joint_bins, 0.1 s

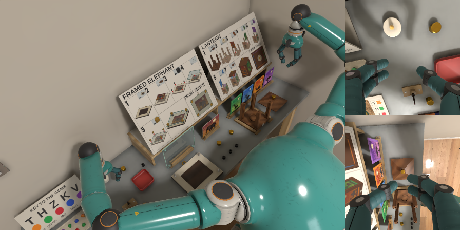R joints -5 108 63 91 -71 116 12, 398 -484 245, 0 1 -100, -99 -10 -1, 17, tips 0 -17 145, 12 16 147, -12 16 147. L joints 113 101 -87 91 -76 84 -85, 497 482 70, 1 -1 -100, -16 -99 1, 50, tips 0 34 145, 12 -33 147, -12 -33 147. Torso joints 353. Base. Camera -117 454 975, 60 -32 -73, -58 -81 -12

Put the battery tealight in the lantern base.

128 128 128 128 128 128 128 34 128 128 128 128 128 128 128 128 128 133 122 123 118 129 129 94 101 128 128 128 128 128 128 128 128 128 128 128 128 128
